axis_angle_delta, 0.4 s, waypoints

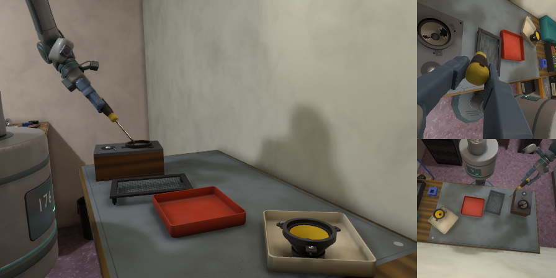R 220 439 1050, 58 -39 -71, -13 -91 40, 30. Base. Camera 365 -644 1140, 18 96 -19, 98 -19 -2

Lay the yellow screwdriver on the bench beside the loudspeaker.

position: -0.3 -0.3 -0.3; rotation: -0.64 0.02 0.76 9.2; gripper: 0.0
base: 0.0 0.0 0.0
